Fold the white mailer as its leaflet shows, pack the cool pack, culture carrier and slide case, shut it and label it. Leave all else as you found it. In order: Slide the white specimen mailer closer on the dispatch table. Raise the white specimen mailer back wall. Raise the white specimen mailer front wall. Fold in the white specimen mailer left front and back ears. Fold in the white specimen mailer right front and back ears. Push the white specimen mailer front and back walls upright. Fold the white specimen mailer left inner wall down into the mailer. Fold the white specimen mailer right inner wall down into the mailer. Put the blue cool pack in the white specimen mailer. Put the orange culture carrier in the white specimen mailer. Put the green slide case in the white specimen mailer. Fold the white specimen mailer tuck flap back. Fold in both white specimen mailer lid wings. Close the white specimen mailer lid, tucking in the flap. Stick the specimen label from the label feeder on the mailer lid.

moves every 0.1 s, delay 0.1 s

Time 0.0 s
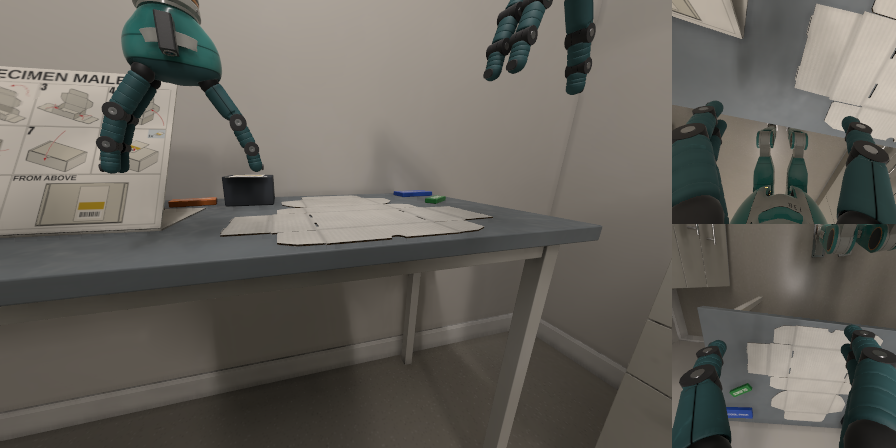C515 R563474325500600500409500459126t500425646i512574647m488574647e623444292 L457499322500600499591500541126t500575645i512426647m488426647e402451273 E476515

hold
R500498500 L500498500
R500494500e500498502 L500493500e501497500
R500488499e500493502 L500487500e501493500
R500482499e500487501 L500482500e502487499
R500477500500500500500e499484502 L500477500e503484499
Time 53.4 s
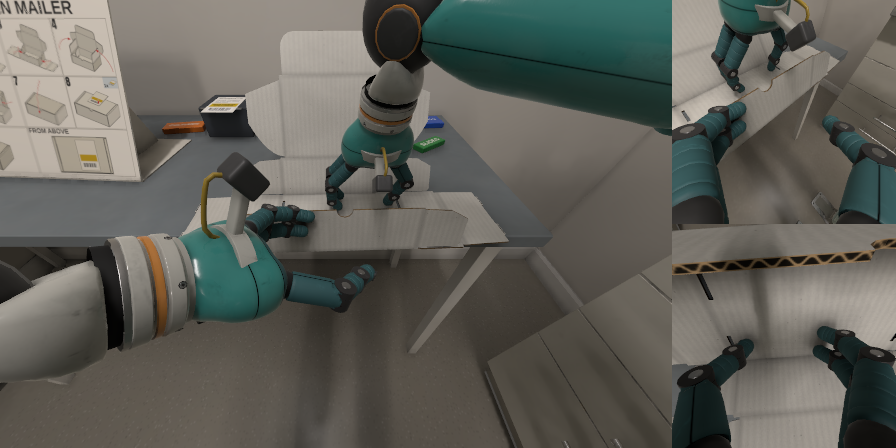C545 R515561326497597524400498497068t500457646i512544647m488541647e583506279 L500550292561551560571499429085t500552645i512451647m488449647e446543188 E500545

Ri500499501 L500508519498501502500i500494499
L501506512i500499499
Rt500502500i500498501 Li500503500m500494500
Lm500492499
Ri500497501 Lm500490499
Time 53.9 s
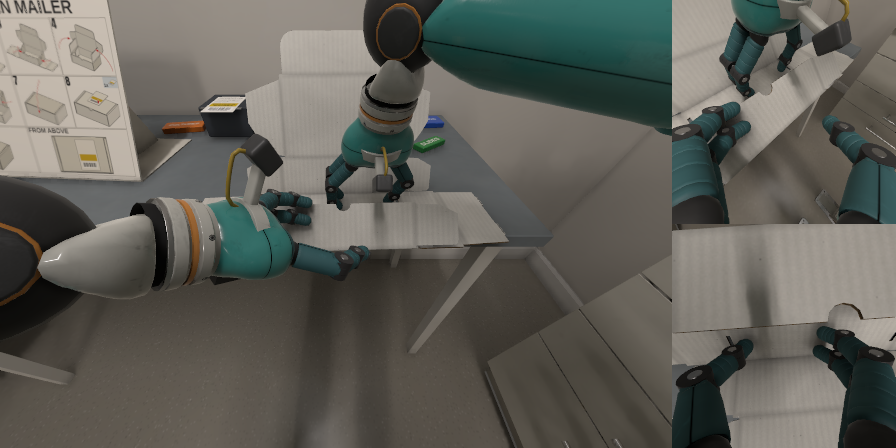C545 R515561326496597524400497497069t500457645i512544647m488541647e584506279 L499552298559555559571499429085t500552645i512445646m488454647e447544196 E500545

L501502499t500506500i500497500m500484499
Rt500503501 L502499489501500499500t500514500i500488500m500473498
Ri500496501 L503497481502500498500t500522500i500480500m500464495
L504498477502501498500t500524496i500475495m500462488
Rt500504500i500495500 L504501475502501498500t500522492i500474489m500458476
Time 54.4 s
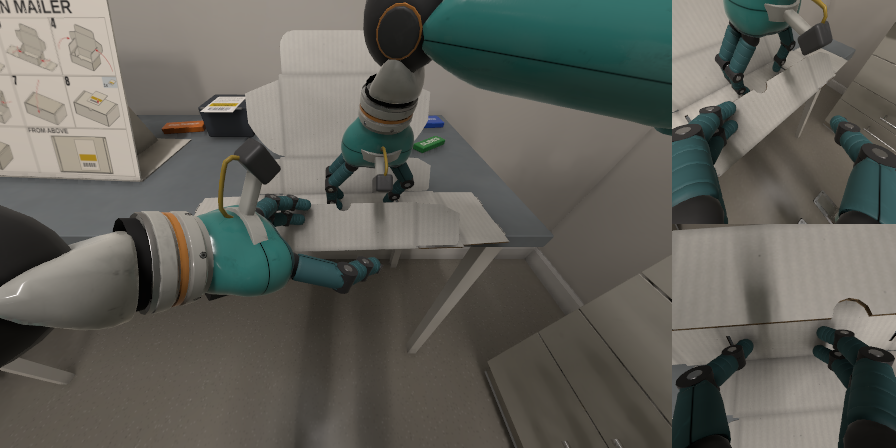C545 R515560326496597524400497497068t500457646i512544647m488541647e584506279 L500550294560553560571500430114t500566646i512436647m488433646e447543191 E500545

Ri500494500 L504503475502501498500t500524485i500472484m500460466
L498503473502502497500t500522483i500477485m500468467
L482501469502506497500t500516486i500486490
Rt500505500i500493500 L465502469503511496500t500508493i500492494m500502502
Ri500492500 L455504479503513496500m500507507
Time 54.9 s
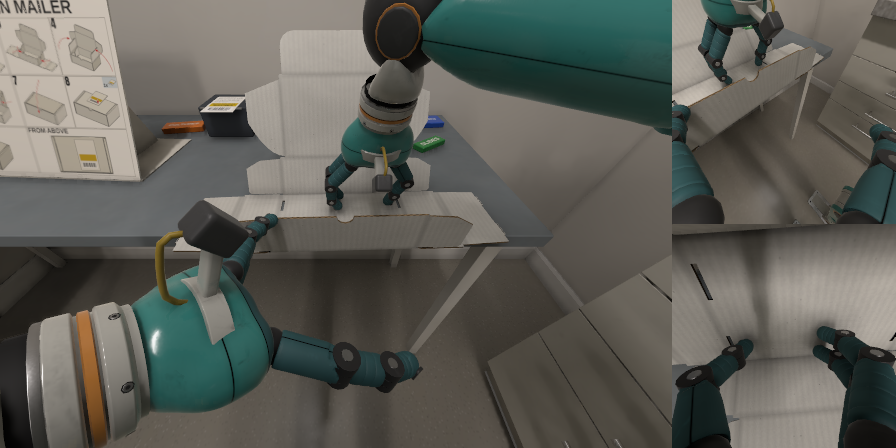C545 R515561326496597524400497497068t500457645i512544646m488541647e583506279 L498550278564548560568500427126t500599628i512401631m488388619e438538174 E500545

L451505489502514496500i500497498m500509509
Ri500491501 L450505493502514496500m500506506e420467514
Rt500506501 L451505499501513496500i500501501m500502501e438468516
L457505513500512495500m500498497e459481526
Ri500491501 L465504528500511494500
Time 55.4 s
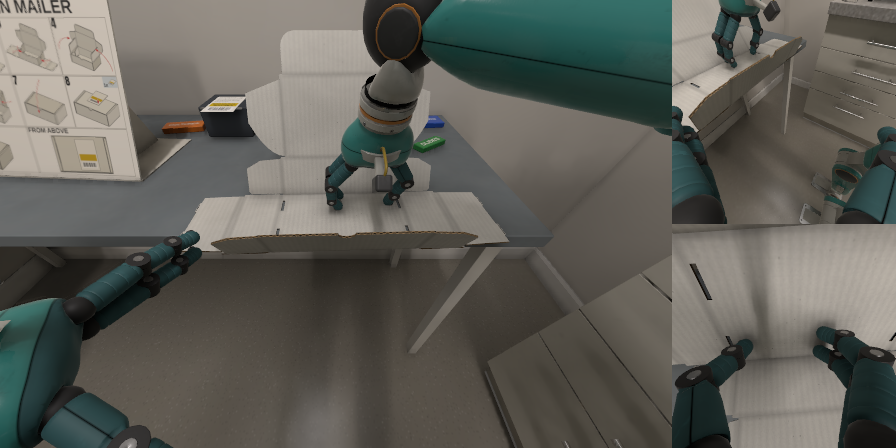C545 R515561326496597524400497497069t500456645i512543646m488541647e584506279 L472552270580541543548500412126t500603626i512397628m488400631e396523178 E500545

Rt500507500i500490500 L473503540500510494500
L481504546500508495500
Ri500489500 L491505550500506496500
Rt500507500 L498505543501504497500
L502504522
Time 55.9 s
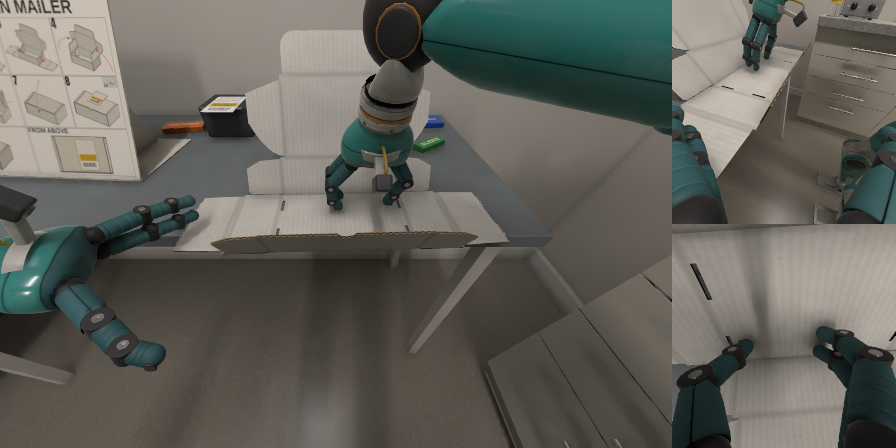C545 R515561326496597524400497496068t500457646i512543647m488541647e584506279 L459554291590532529532496405126t500603626i512398629m488401632e390526203 E500545

Rt500508500i500488500 L504503503
L504502497
L504501497
Ri500487499 L504501498
L504501498
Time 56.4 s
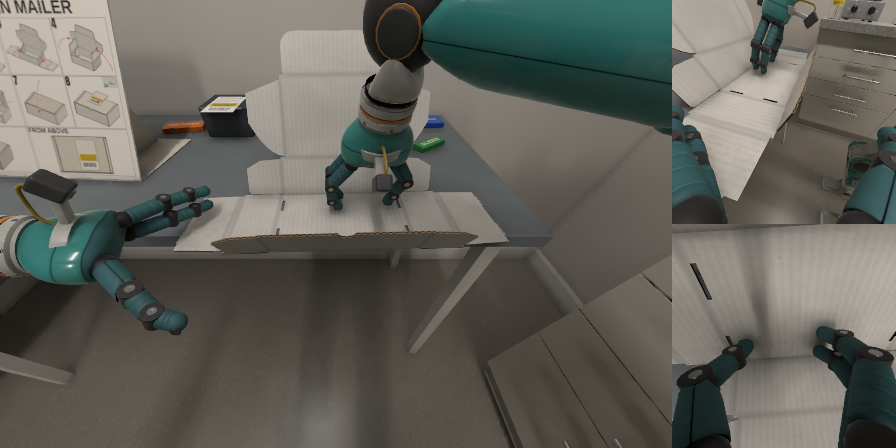C545 R515561326496597524400497496068t500457646i512543647m488541647e584506279 L461555296591531528530497405126t500603626i512398629m488401632e392528208 E500545

Ri500487499 L503502498
R502512499499500500500 L502502499
Rt500508500i500490500 L501501500
Ri500491500 L500500500499501500500
hold
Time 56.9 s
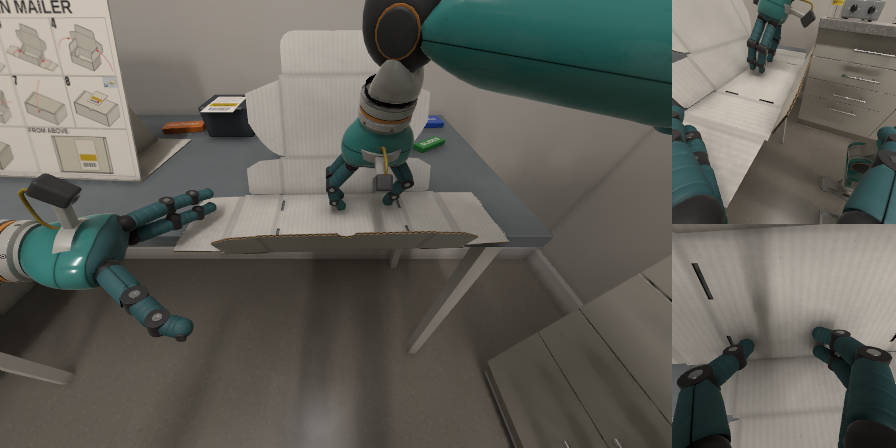C545 R515561326497597524400498496065t500458646i512539646m488541647e583506279 L462556295591531528531497405126t500603626i512398629m488401632e392528207 E500545

Ri500492501 L500501501500500500500
Ri500493501
hold
Ri500494501
R501512498i500495501
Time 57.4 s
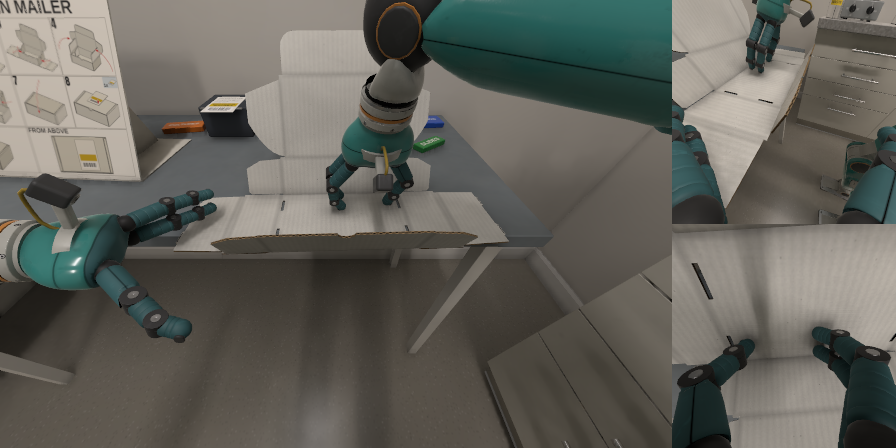C545 R515561326496597524400497496064t500458646i512538646m488541647e584506279 L462556294591531528530496405126t500603626i512398629m488401632e392528207 E500545

L500501501
Ri500496501
hold
Ri500497501 L500501501
Rt500506499
Ri500498501 L500501502
L501502513
Ri500499501 L501504526500501499500
Rt500504500 L502505534500502498500
Rt500503500i500500501 L502505535500502498500
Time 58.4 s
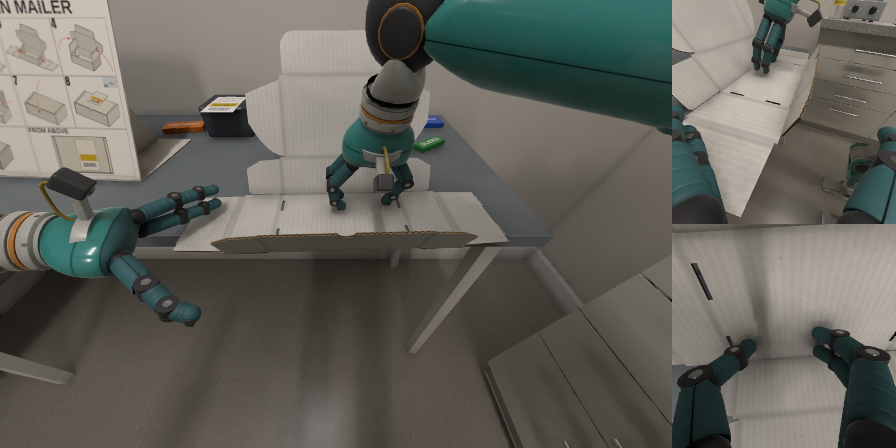C545 R515561326496597524400497496062t500460645i512538646m488541647e584506279 L462557300591530527529496405126t500603626i512398629m488401632e394529212 E500545

Rt500503501 L502503533500502499500
Rt500502501i500501501 L501502530500502500500
Ri500502501 L503501525500503501500
Rt500501501 L504501519500505501500
Ri500503501 L506500511500507500500
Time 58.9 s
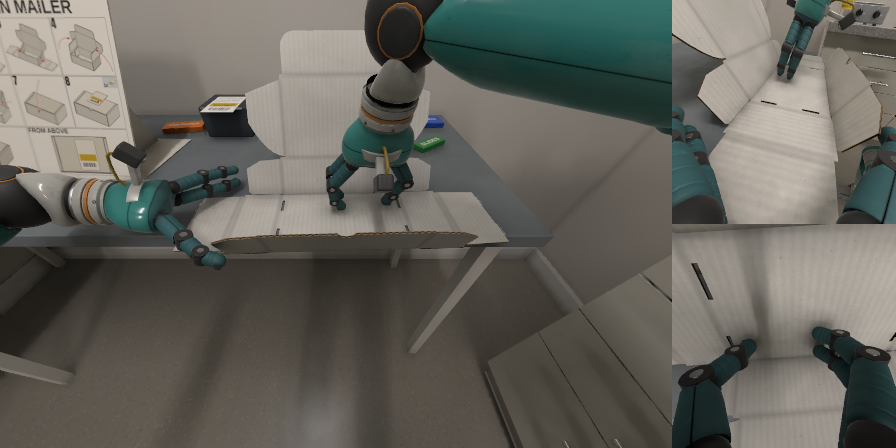C545 R515561326496597524400497496062t500460645i512538646m488541647e584506279 L463558316593528522524496403126t500603626i512398629m488401632e399529231 E500545

Rt500500501 L508500504500509500500
Ri500504501 L509501501500510500500t500499500
Rt500499500 L509501500500510500500
Rt500498500 L506501500500507501500
Ri500505501
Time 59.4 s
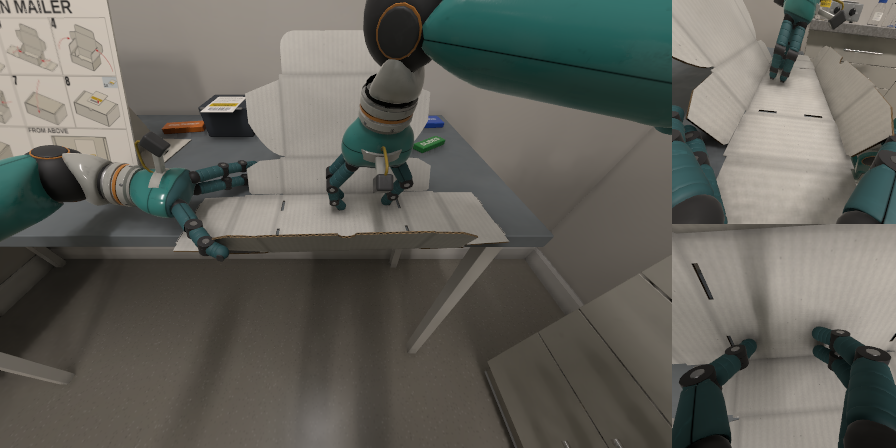C545 R515561326497597524400497496062t500460646i512539646m488541647e584506279 L467558318596528506508496400126t500602626i512398629m488401632e403527243 E500545

Rt500498501
Rt500498501i500506502
Rt500497501i500507502 Lt500494506m500498498
Ri500508502 Lt500488512i500500501m500506505
Rt500496501 Lt500479516i500505505m500511508
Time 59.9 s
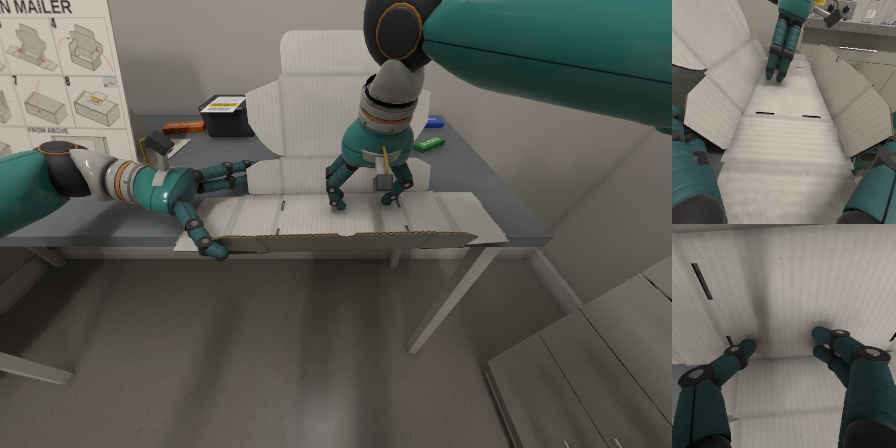C545 R515561326496597524400497496063t500460645i512538646m488541647e584506279 L468558318596529504505497400126t500601626i512397628m488401632e403527244 E500545

Ri500509501 Lt500484511i500513510
Rt500496501i500510501 Lt500482510m500513508
Rt500495501 Lt500482509m500513507
Ri500511501 Lt500485507i500504503m500512506
Li501502502m500509504
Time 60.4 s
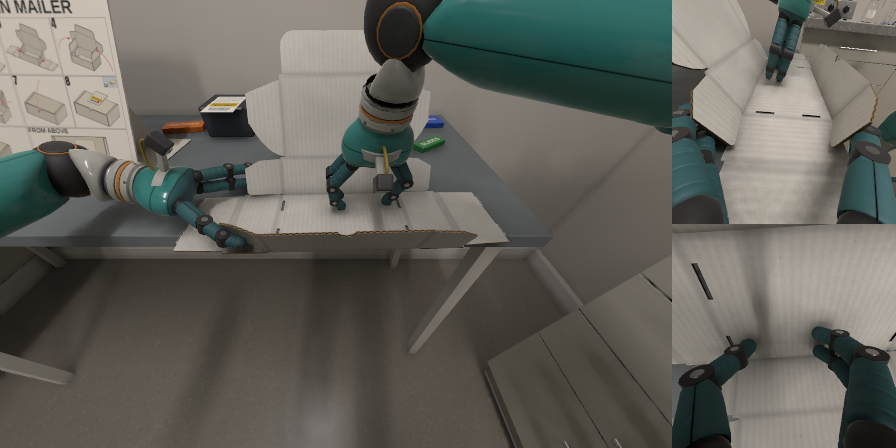C545 R515560326496597524400497496063t500460646i512538647m488541647e584506279 L468558318596529504505497400126t500577644i512407636m488417643e403527244 E500545

Rt500494500i500512501 Lt501496501i502503502m500508502
Lt501498501i502504503m500507502
Rt500493500i500513501
Ri500514501
Rt500493501
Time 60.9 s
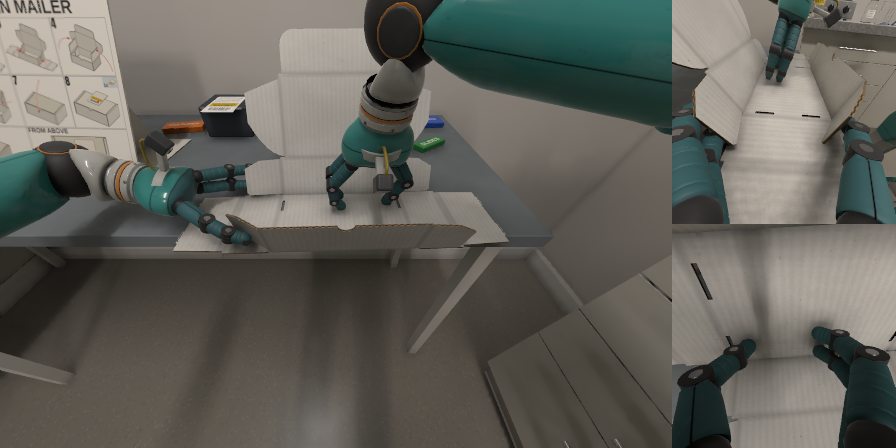C545 R515561326496597524400497496063t500460645i512538647m488541647e584506279 L468558318596529504505496400126t500571647i512409638m488430648e403527244 E500545

Rt500493501i500514500
hold
Rt500493501i500511500
Rt500493501i500507500
Ri500505501
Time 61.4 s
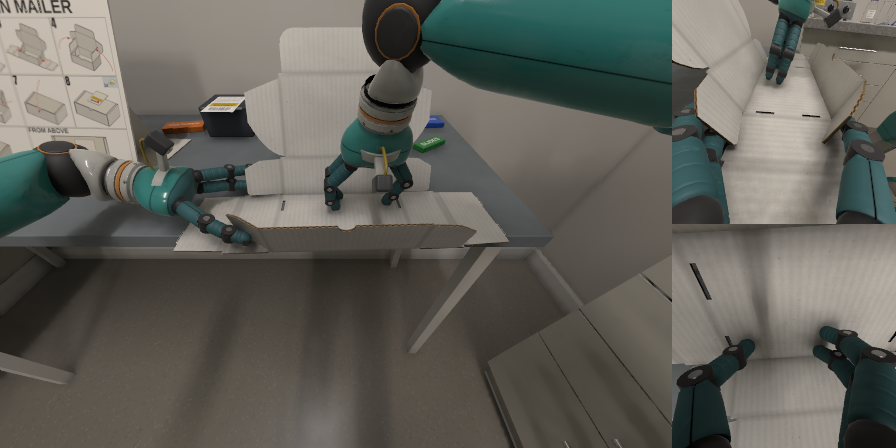C545 R515561326497597524400498496068t500458645i512547646m488541647e583506279 L468558318596529504505496400126t500571647i512410639m488430648e403527244 E500545

Rt500492501i500504501
Ri500502501
Ri500501501
Ri500500501
Ri500499501
Ri500498500
R504512499
Ri500497500
Rt500494500i500496500 L501499500
Ri500495500 L501498499
L501499499
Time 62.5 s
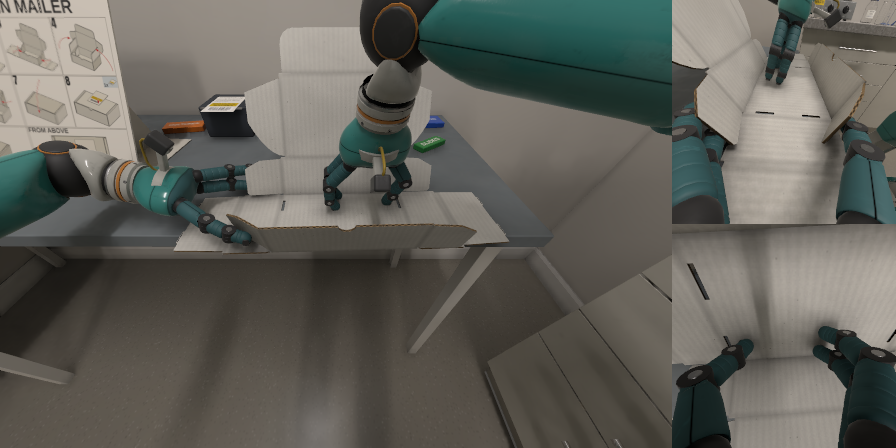C545 R514561326497597524400498496069t500457646i512545647m488541647e583506279 L468558318596529504505496400126t500571647i512410639m488430648e403527244 E500545

Rt500495501i500494501
Rt500496501i500493501
L501500501
Ri500492501 Lt500500499i500503502m500499498
Rt500497501i500491500 Lt500504497i500513506m500505500
Li500512506m500508501
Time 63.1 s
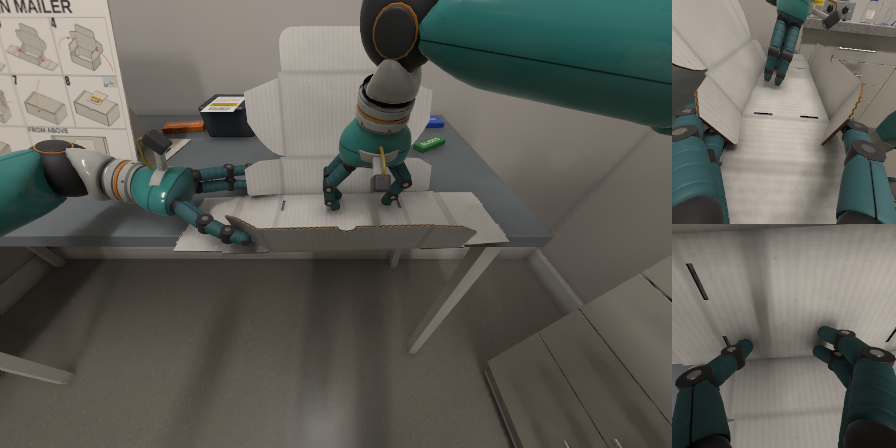C545 R514561326496597524400497496070t500456645i512545647m488541647e583506279 L468558317596529504505496400126t500571647i512411640m488431648e403527243 E500545

Ri500490500 Lt500502498i500507503m500510501
Rt500498501 Lt500498500i501498499m500510501
Ri500490500 Lt500502499i500505502m500512501
Lt500503498i500505502m500515501
Ri500490500 Lm500517501
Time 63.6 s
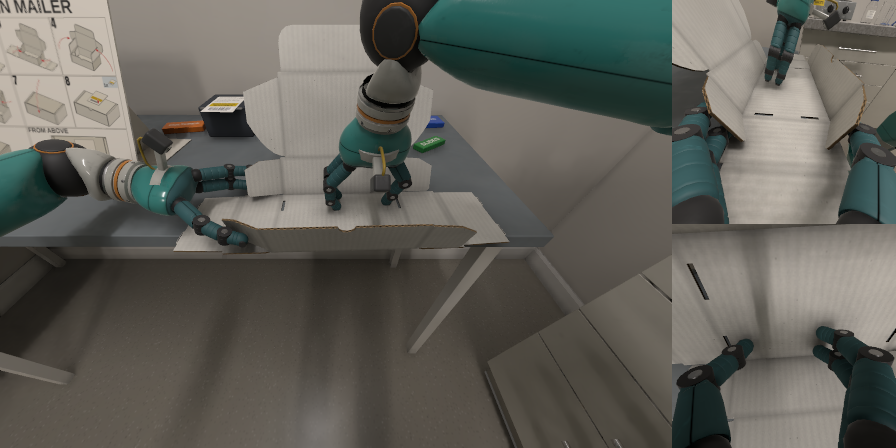C545 R514561326496597524400497496068t500457646i512543647m488541647e583506279 L468557318596529504506497400126t500576644i512421644m488441648e403527243 E500545

Rt500498500i500490500
Rt500499500
Lm500504497
Ri500490500 Lt500501499m500501497
Lt500502498m500499497
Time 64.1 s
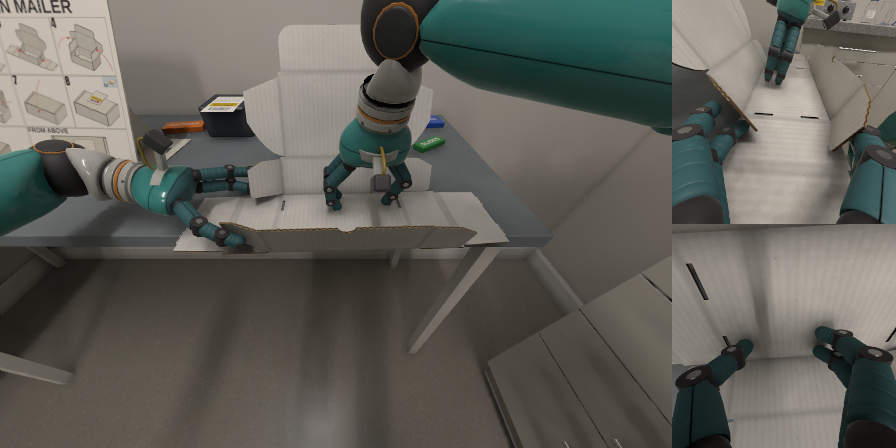C545 R514561326496597524400497496068t500457645i512542647m488541647e583506279 L468557318596529504506497400123t500578642i512424646m488453648e403527243 E500545

Rt500500501 Lt500502498m500503497
Lt500502498m500507498
Lt500480506i500506501m500501500
Ri500490499 Lt500477507i500513503m500505502
Rt500500501 Lt500470508i500513503m500507504
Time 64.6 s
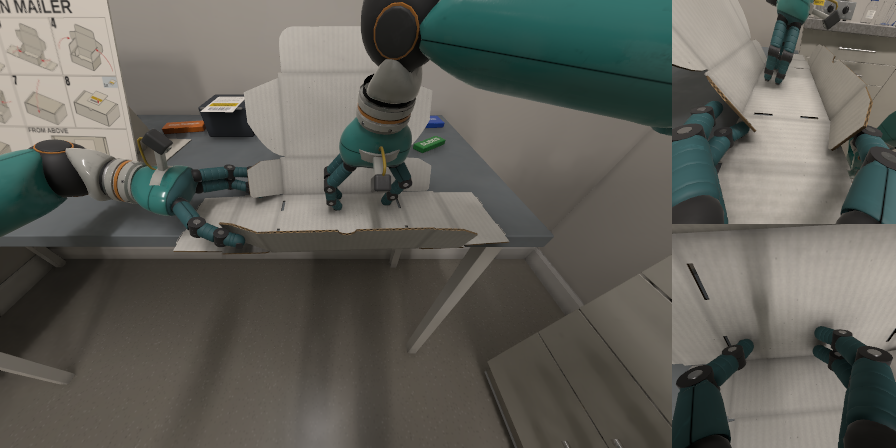C545 R514561326496597524400497496067t500457646i512541647m488541647e583506279 L468557317596529504505496400115t500572643i512428646m488453645e403527243 E500545

Lt500470505i500513502m500509504
Ri500494500 Lt500470503i500511501m500510504
Ri500495500 Lt500477500i500510500m500508502
Ri500496501 Lt500491498i500512500m500504499
Ri500497501 Lt500508496i500512500m500496497
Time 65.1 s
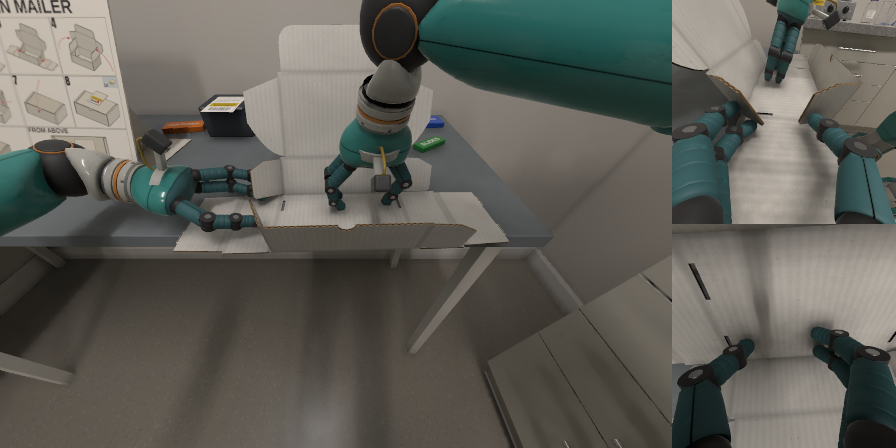C545 R515561326497597524400498496064t500458646i512537646m488541647e583506279 L468557318596529504506497400064t500534649i512445648m488461650e403527243 E500545

Ri500498501
Rt500499500
Rt500499500i500499501
Ri500500501
Ri500501501
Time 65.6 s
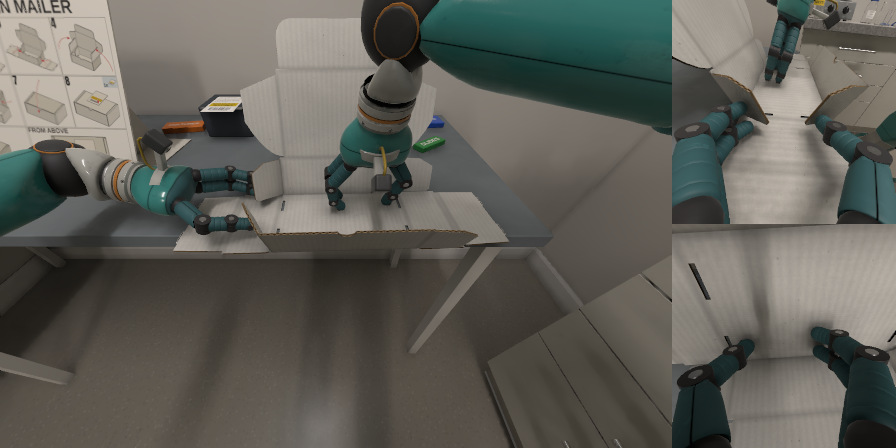C545 R515561326496597524400497496064t500458645i512537646m488541647e583506279 L468557318596529504506496400073t500544645i512452648m488457647e403527243 E500545

hold
Rt500499500i500502501 L503501500
Ri500503501 L507501500
L510501500
Rt500499501i500504502 L511501501
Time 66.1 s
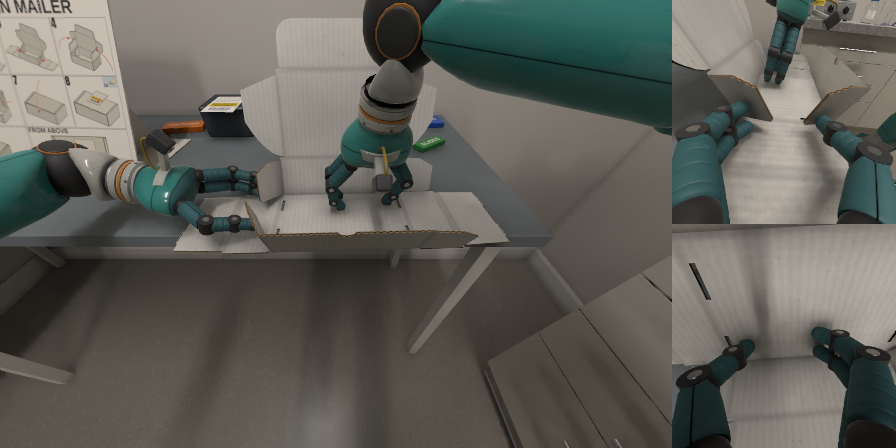C545 R515561326496597524400497496064t500458645i512538646m488541647e584506279 L470557317596529504506496400072t500544645i512453648m488457647e403527243 E500545

Ri500504502 L513501501
Ri500505502 L517501501
Rt500498501 L520501501
Ri500506501 L520501501
L520501502
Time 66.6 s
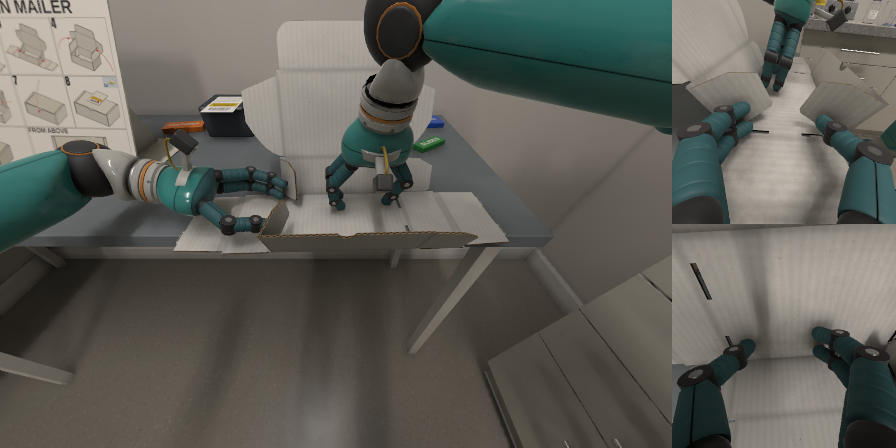C545 R515561326496597524400497496063t500459645i512538647m488541647e584506279 L477558318596529504505496400071t500544645i512455648m488457647e406528244 E500545

Rt500497501i500507501 L520501502
Ri500507501 L519501501
Rt500496501i500508501 L519501501t500503500i500500498m500497499
L508500501m500495499
L487501501t500505501m500494500
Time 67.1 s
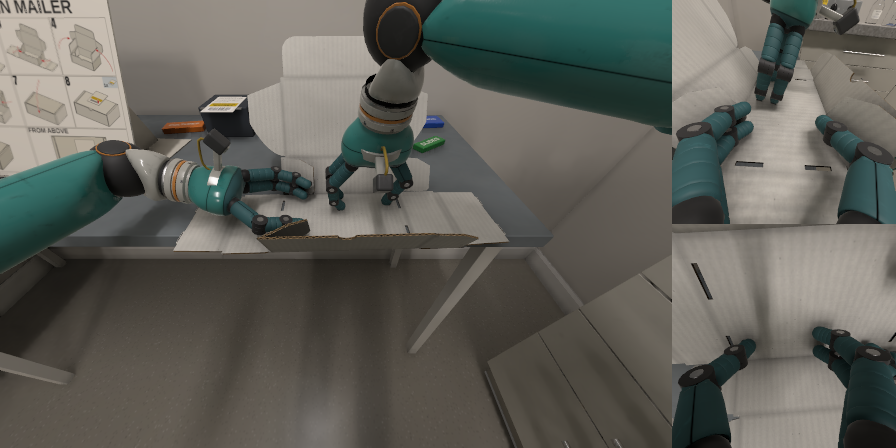C545 R515561326496597524400497496063t500460646i512539646m488541647e584506279 L487558318596529504505496400071t500545645i512456648m488457646e411530245 E500545

Rt500495500i500509501 L472502501m500494500
L469501500
Rt500494500 L470501500t500499500m500498500e485493497
Rt500494501i500510501 L470501500t500497500m500502501
Ri500511501 L476501500t500497499m500504500
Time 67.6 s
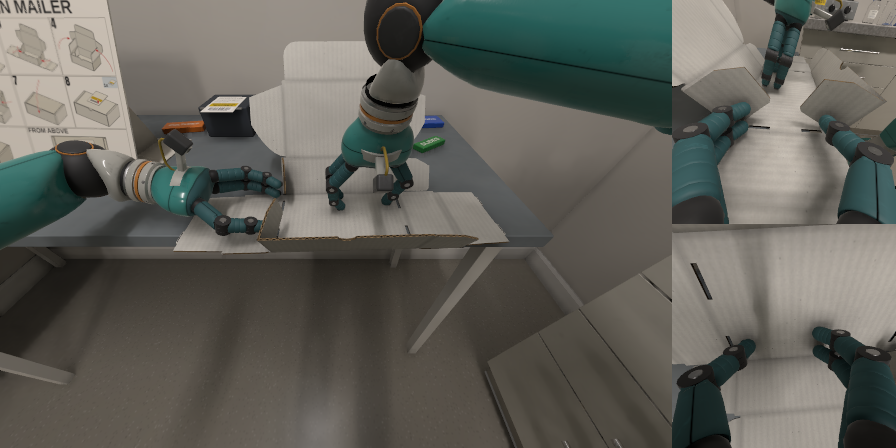C545 R515561326496597524400497496063t500459645i512539646m488541647e584506279 L473558318596529504506497400077t500548646i512456647m488451646e405528243 E500545

L489501500
Rt500494501i500511501
Rt500493501
R500501501500500500500i500511501
Ri500511501
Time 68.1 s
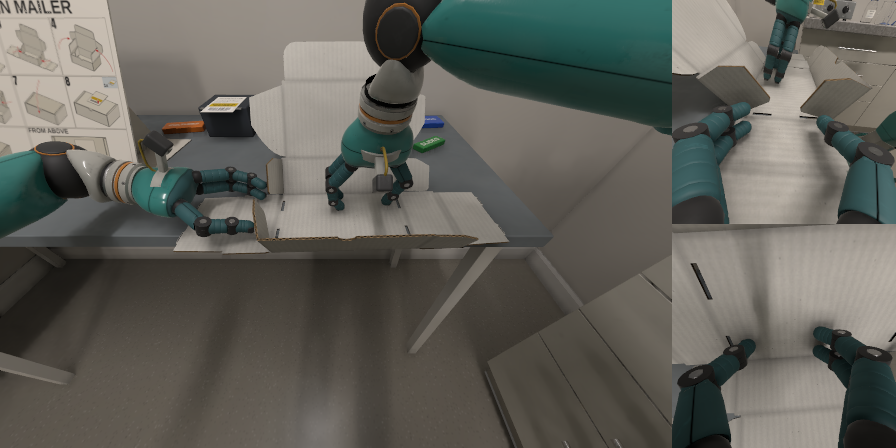C545 R515561326496597524400497496066t500458646i512541647m488541647e583506279 L468558317596529504505496400073t500545645i512456647m488455646e403527243 E500545

Rt500497500
Rt500501500i500498500
Rt500503499i500493499
Ri500492499 L499501499t500498500i500502500m500502500
R501505499t500503499i500494499 L487499489500492501500t500490500i500510500m500510500
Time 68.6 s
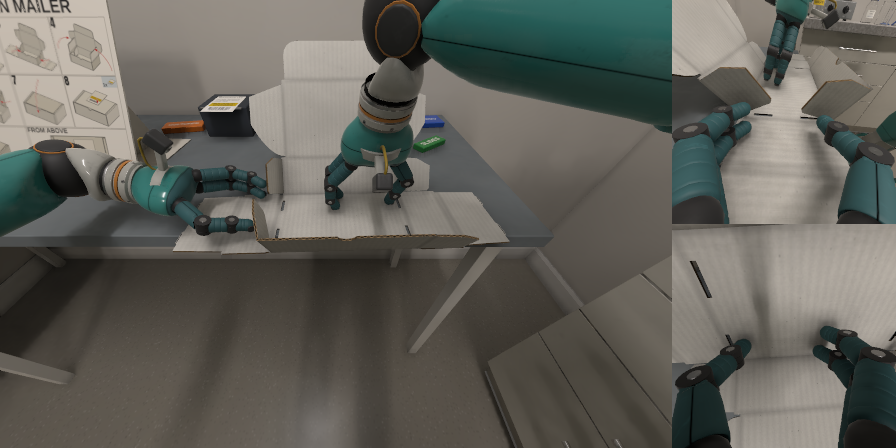C545 R515560326496597524400497496071t500455646i512546647m488541647e583506279 L468557317596529504505497400073t500545645i512456647m488455646e402527243 E500545

R501509498t500502500 L471496476501482504500t500488500i500512500m500512500
R501512496499500500500t500502500i500497500 L463496463501477505500t500488500i500512500m500512500
R502513496t500503501i500496501 L466497454500476506500i500507500
Ri500496501 L473500448498476507500t500493499i500505499m500505499
Rt500504501i500495501 L479501443497476507500t500499500i500502500m500501500
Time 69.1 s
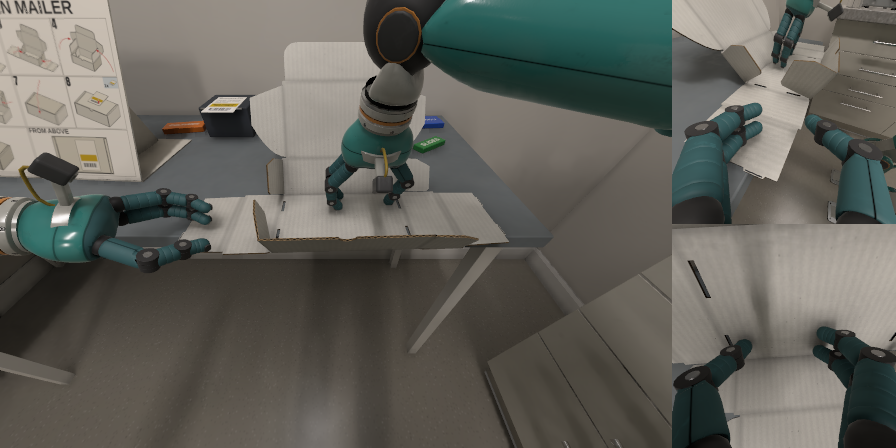C545 R515561326496597525400497496070t500456645i512544646m488541647e584506278 L453556300585538537541500409046t500532645i512469647m488468646e390526211 E500545

Rt500504501 L485507449497479505500t500499500m500501500
Rt500505501i500494501 L493520469497484503500t500488497i500510498m500509498
Ri500493501 L498533490498487502500t500499500i500501500m500501500
L500541501499489501500t500496500i500504500m500503500
Rt500505500i500492501 L501537503499492501500t500504502i500499501m500499501
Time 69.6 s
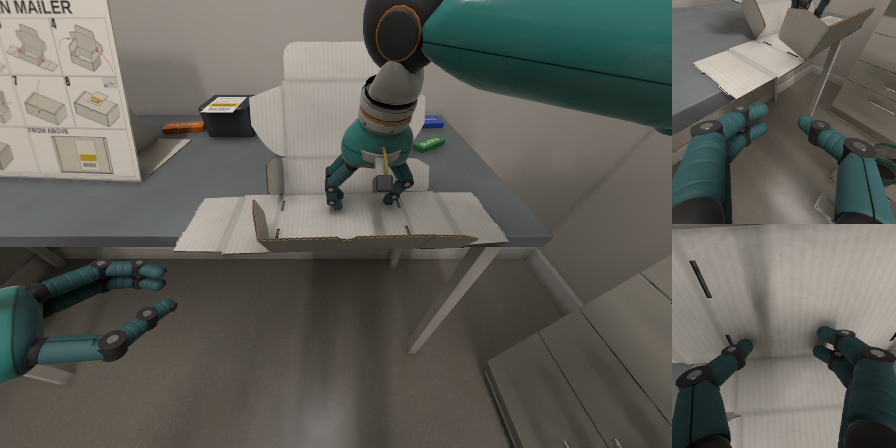C545 R515561326496597525400497496069t500456646i512544646m488541647e584506279 L447564283566546560567500426032t500524644i512475645m488474645e391520178 E500545

Rt500506500 L501520502499496501500
Ri500491501
Li500499500
Rt500507500i500490500
Ri500489500
hold
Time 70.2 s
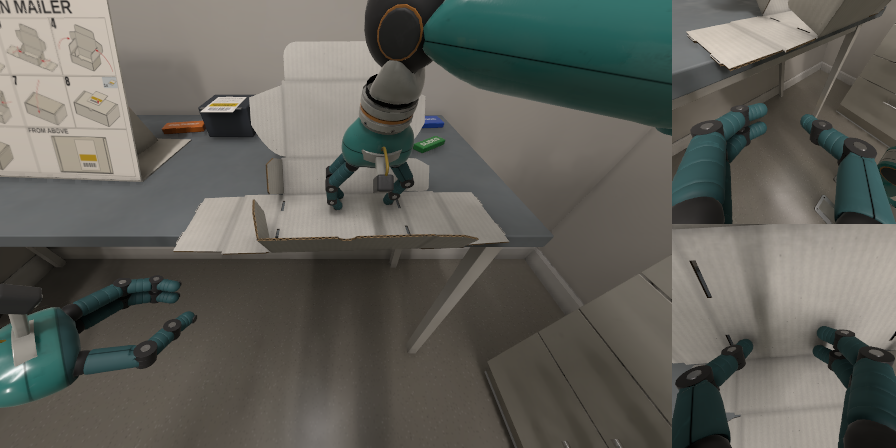C545 R515561326496597525400497496069t500456645i512544647m488541647e584506278 L447574283561547564572500431037t500527646i512473646m488473646e397524177 E500545

Ri500488500 L500499502
Rt500508500
Ri500487500
hold
Rt500509500i500486499
L501500501
Ri500486499 L504500511
Rt500509500i500488500 L508500523
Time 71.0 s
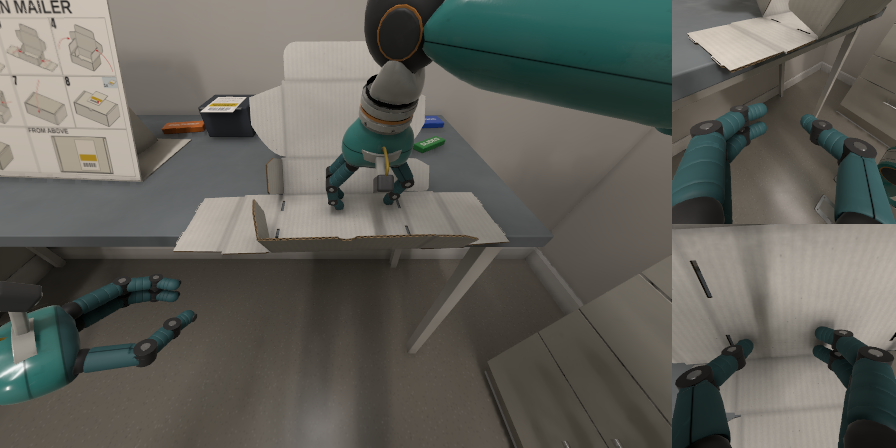C545 R515561326496597525400497496067t500457645i512541646m488541647e584506278 L447574284561547564572500431037t500527646i512473646m488473646e396524177 E500545

L510500530
Rt500510500 L510498530
R501513497i500490500 L506477520
L502451507501501500500
Ri500490501 L502450500508508505500
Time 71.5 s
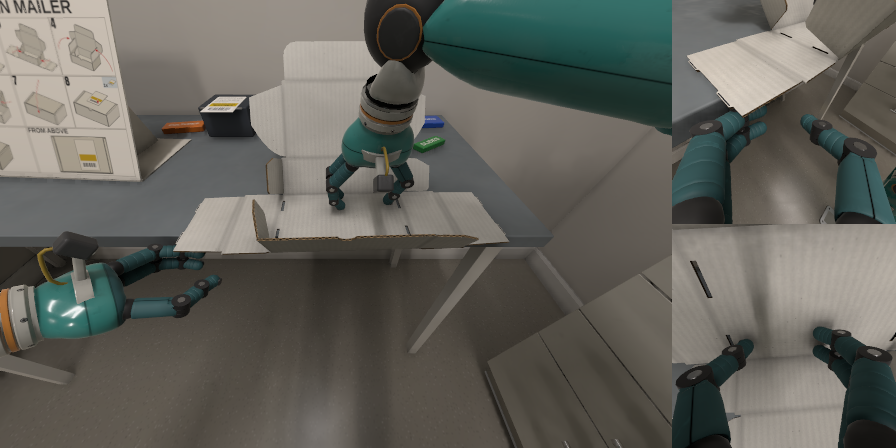C545 R515561326496597525400497496066t500457645i512540646m488541647e584506279 L451572296561547564572500431037t500527646i512473646m488473646e397529189 E500545

Ri500491501 L504467499517516511500
L505482503523521514500e480487514
L505490505525523514500i500501500e486492517
Rt500508500i500493500 L504493507525524515500e492496519
L504494509524523515500
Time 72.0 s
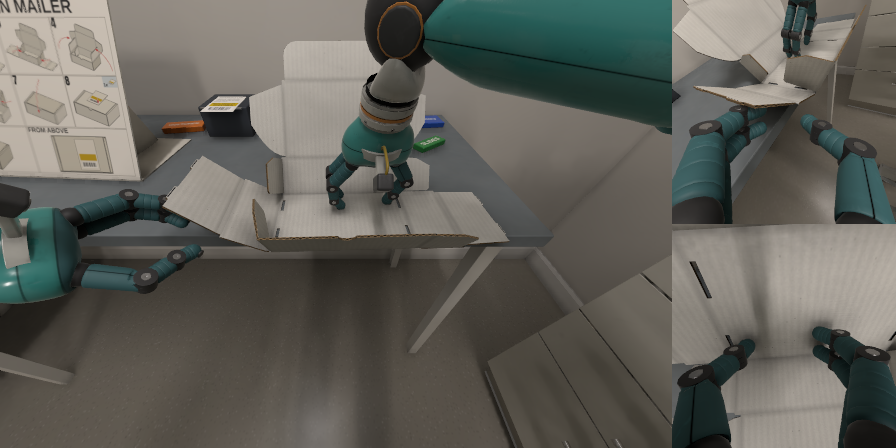C545 R515560326496597524400497496064t500459645i512539647m488541647e584506279 L453553297569542559551531419037t500527646i512473646m488473646e387522194 E500545

L505494511524523515500
Ri500494500 L506495512525523515500
L507494514525523516500
Rt500507500 L509494515525523516500i500500501
Ri500495501 L510494516525524515500
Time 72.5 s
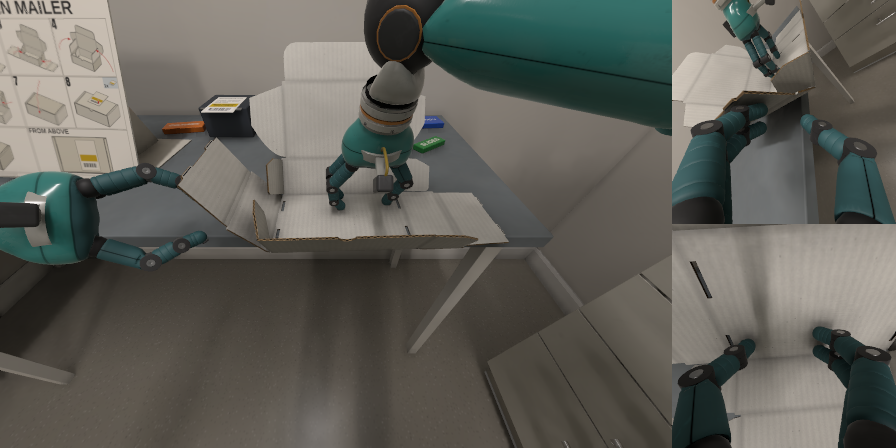C545 R515561326496597524400497496064t500459646i512539646m488541647e584506278 L456549302581539544501574433037t500527646i512474646m488473646e386522208 E500545

Rt500506500 L510494516524523515500
L511494517524523516500
Ri500496501 L513495518524523516500i500498500
L519494518525523515500
Rt500505500 L524493516523521514500
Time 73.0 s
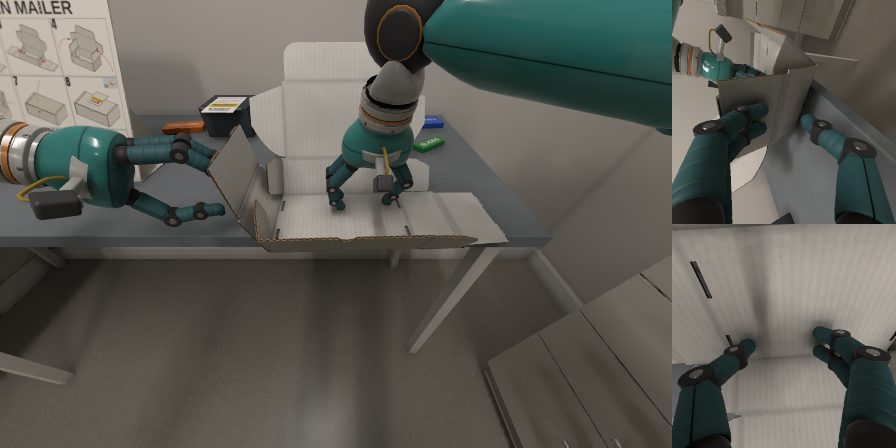C545 R515561326496597524400497496064t500459645i512539647m488541647e584506278 L463546311584548525453588489036t500527646i512475647m488473646e387521227 E500545

Ri500497501 L508498505505505504500
L483506490483484490500i500497501
Ri500497501 L474511481472473482500
Rt500504501i500498501 L479510480469471481500
L485510481469471481500i500498500
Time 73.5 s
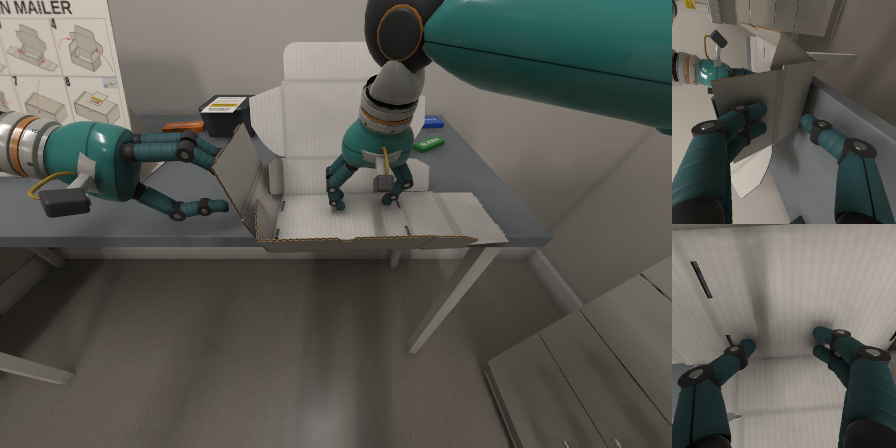C545 R515561326496597524400497496064t500459645i512539647m488541647e584506278 L462546310584547527456588483037t500527646i512473647m488473646e387521225 E500545

Rt500504501 L486510482469471481500
Ri500499501 L486512483469471481500
Rt500503500 L488512484470472481500i500501500
Rt500502500 L492508490480481487500
Ri500500501 L497504497492493495500
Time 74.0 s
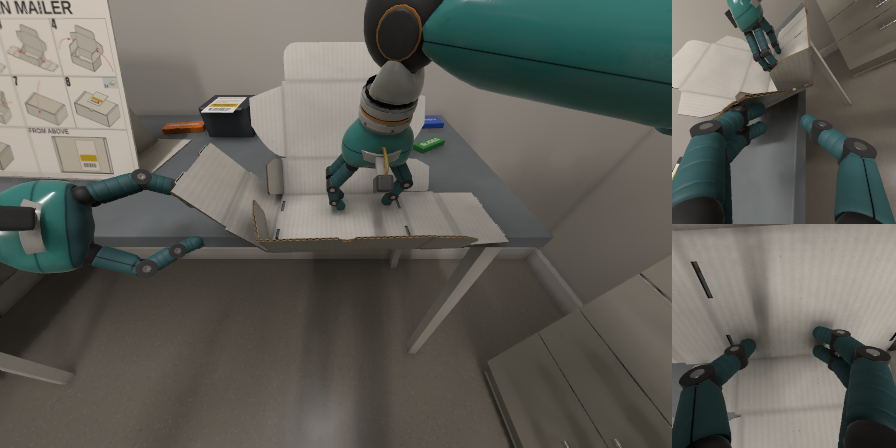C545 R515561326496597524400497496064t500459646i512539647m488541647e584506279 L454551300579539548513566426038t500527646i512472647m488473646e386523202 E500545

hold
Rt500502500
Ri500501501
Rt500501500
hold
Ri500502501 L500501501
Ri500503501
Rt500501501
hold
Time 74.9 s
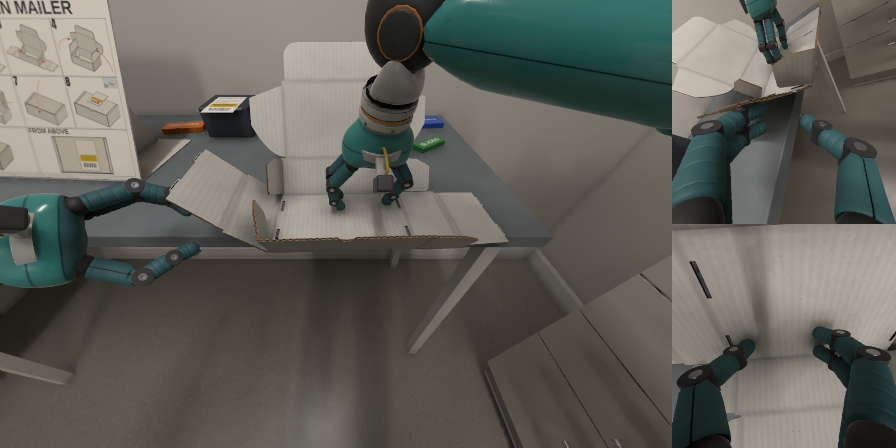C545 R515561326496597524400497496064t500459645i512539646m488541647e584506278 L453552299577538550521560423037t500527646i512473647m488473646e387522199 E500545

Rt500500501i500504501
R500501501500500500500
hold
Rt500499500i500504500
Rt500499500
Ri500501500
Rt500495500i500502500m500504500 L499502500500500501500
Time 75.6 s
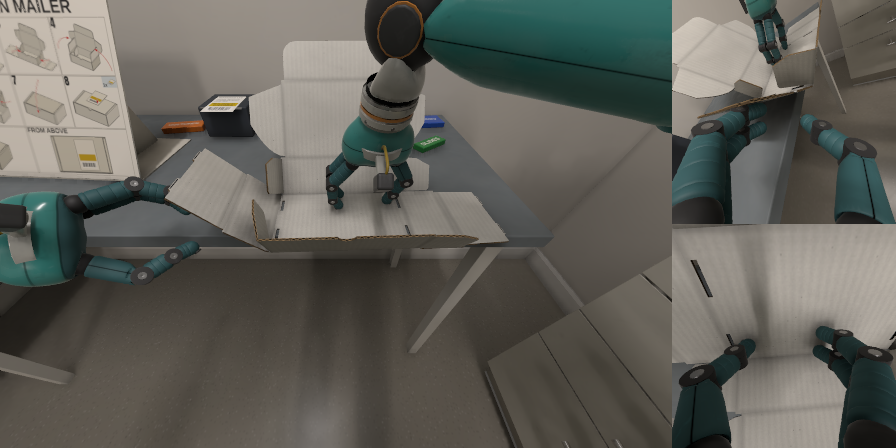C545 R515560326496597525400497496066t500459646i512543647m488541647e584506278 L453552299577538550521560423037t500527646i512473647m488473646e386522199 E500545

Rt500485499i500509500m500512500 L491499505504507508500
Rt500473498i500517500m500520500 L481494510509515517500
Rt500470497i500524499m500525500 L476492513512519521500
Rt500478498i500523498m500523498 L476492513513520522500
Rt500481495i500527492m500527492 L484489511512520522500
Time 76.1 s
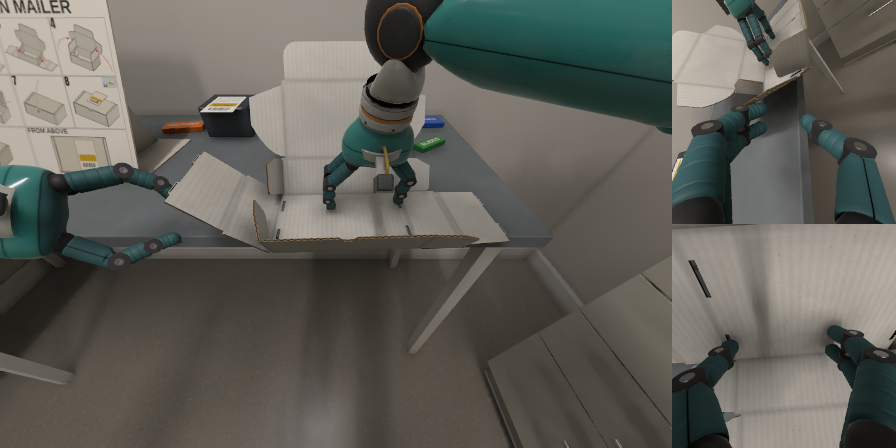C545 R515561326496597525400497496108t500434645i512559647m488560647e584506278 L446550303577549541493570429037t500527646i512473647m488473646e380516207 E500545

Rt500479488i500528486m500528486 L492486509511519522500
Rt500478484i500528483m500528483 L498483508511519522500
R500500499t500481486 L500483508511519523500
R501494496499500500500t500489491i500510493m500510493 L500483507511519522500
R502486493 L500483507511519522500
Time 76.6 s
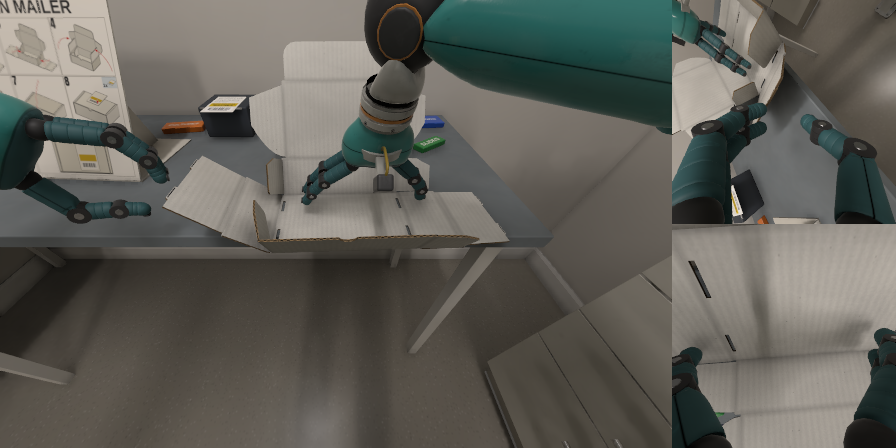C545 R515561326496597525400497496126t500403630i512599631m488599631e584506278 L441542308563572528440569458037t500527646i512473647m488473646e373504224 E500545

R508471488498502501500 L501482507511519523500
R516457483496504503500 L502483507511518522500
R527456481495506505500 L506484506509516520500
R536464482492508508500 L514485506508513519500
R539477486489513511500 L529487507505507515500
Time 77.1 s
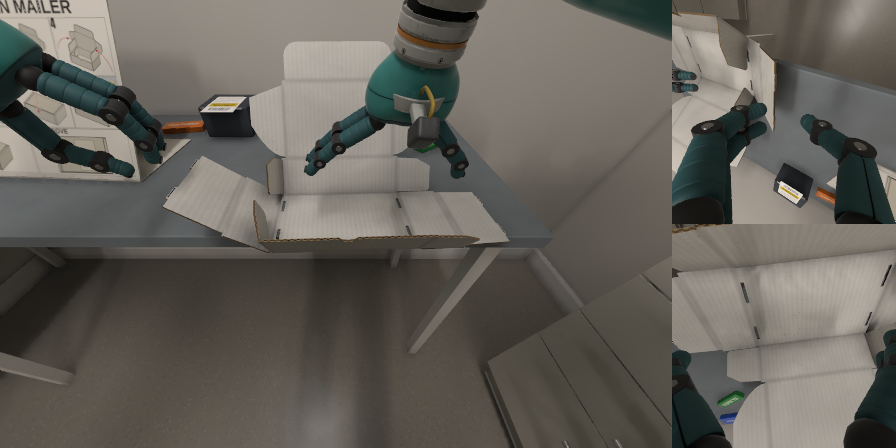C545 R522543319493598520400492502126t500398626i512602629m488602629e593501278 L442533312539588526409541497037t500527646i512473647m488473646e372492240 E500545

R536488490486517515500 L543490507501501510500
R531497493483519518500 L549492507499498508500
R527501496482520519500 L550492506499498508500
R525502496482521519500 L550491506500498508500
R525503496482522519500 L550493507500497507500
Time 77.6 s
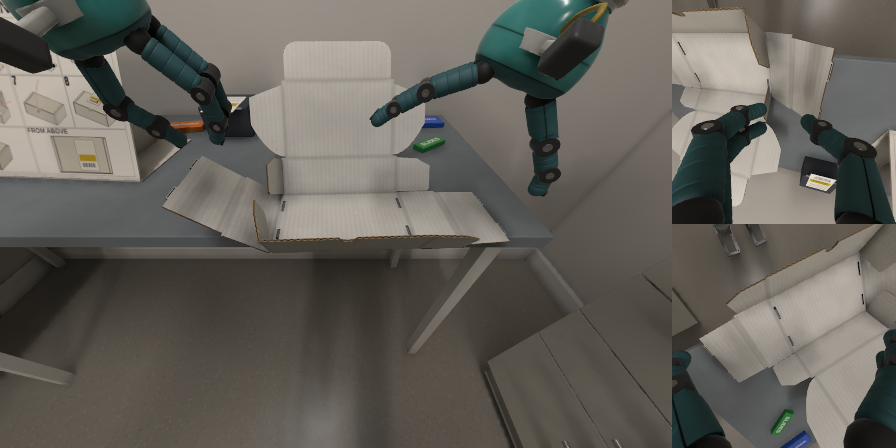C545 R540536313467594500412470537126t500398626i512602629m488602629e611503265 L463527316520594528402520502037t500527646i512473647m488473646e389493265 E500545

R523507497482521519500 L546504507499498506500
R519511498482521520500 L541516508499499504500
R516513498482521520500 L539523509499499503500
R514515498482521519500 L539524509499499503500
R514516498482521519500 L535524508500499503500
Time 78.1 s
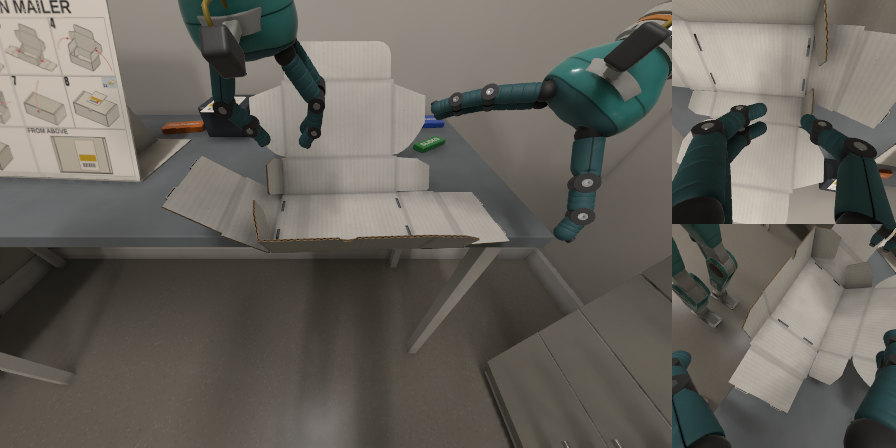C545 R550540311433574492450464579126t500398626i512602629m488602629e618511249 L487531320509596527400510498037t500527646i512473647m488473646e415495281 E500545

R513517498483522519500 L530526506500499502500
R509520498483522519500 L518532504
R504524499482521520500 L506536502
R499527501482521520500 L500538500
R497526502484520518500 L499537499
